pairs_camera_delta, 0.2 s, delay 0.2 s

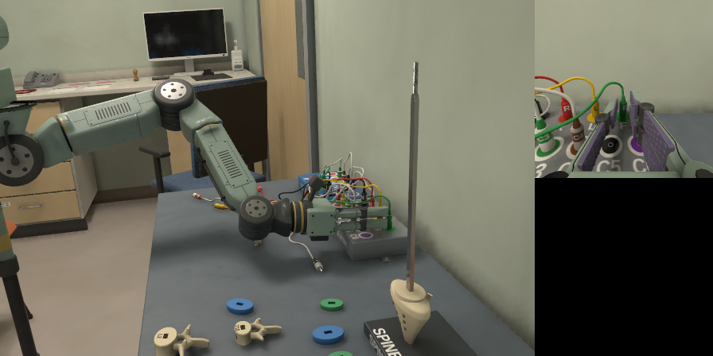R 221 75 1012, 100 -2 10, 10 27 -96, 19. Base. Camera 1221, -6 -95 -30

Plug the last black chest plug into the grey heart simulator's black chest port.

position x=-6 y=-13 z=-5 rotation rx=-11.3 ry=-10.5 rz=+6.1 | base forward=+0 left=+0 turn_left=+0.0
